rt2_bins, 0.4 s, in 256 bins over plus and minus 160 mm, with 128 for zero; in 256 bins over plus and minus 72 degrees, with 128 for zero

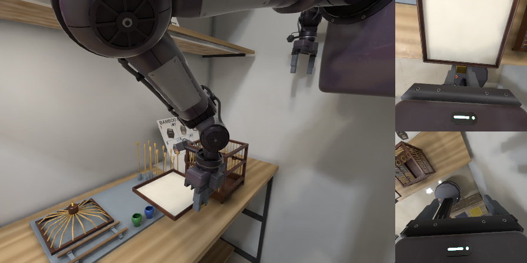R 439 -312 528, 0 0 -100, 0 -100 0, 110. L 278 292 152, 13 4 -99, 36 -93 1, 23. Base. Camera -112 544 487, 83 -50 -27, -51 -86 4

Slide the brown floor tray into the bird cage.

0 128 128 128 128 128 128 0 79 68 118 126 129 128 255 128 128 128
